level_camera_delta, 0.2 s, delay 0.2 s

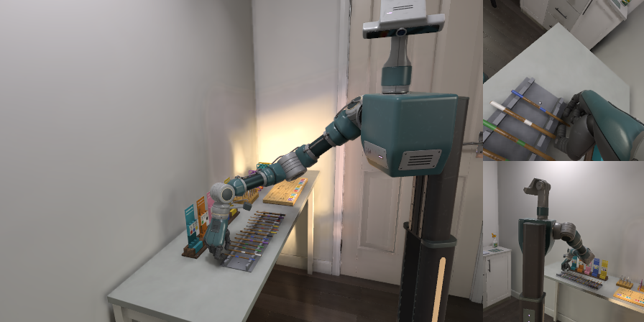R -92 603 960, 12 95 30, -40 32 -86, 8, tips 18 31 106, 18 63 108, 7 43 74, -10 41 66, -21 39 59. Base. Camera 625, -1 26 97, 100 5 0

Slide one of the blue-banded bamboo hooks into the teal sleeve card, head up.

R500512501500500500493t500505500i501491500m500500500r500500500l500500500 B500500500
